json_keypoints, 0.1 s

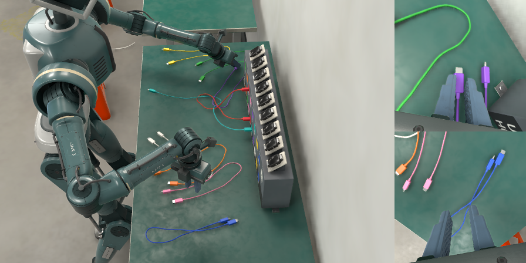R 405 -371 177, 4 6 -100, 83 -56 0, 24. L 594 371 29, 59 28 -76, 67 -70 25, 13. Base. Camera 421 -1352 1427, 0 69 -72, 100 -3 -2
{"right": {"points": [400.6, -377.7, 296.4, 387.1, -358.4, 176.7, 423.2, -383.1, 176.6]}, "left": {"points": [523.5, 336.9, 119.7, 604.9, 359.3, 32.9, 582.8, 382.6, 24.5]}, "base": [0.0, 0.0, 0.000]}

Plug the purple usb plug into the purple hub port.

{"right": {"points": [400.3, -377.7, 296.7, 386.8, -358.4, 177.0, 423.0, -383.1, 176.9]}, "left": {"points": [492.4, 317.1, 123.2, 567.2, 347.9, 34.0, 553.4, 361.6, 29.4]}}
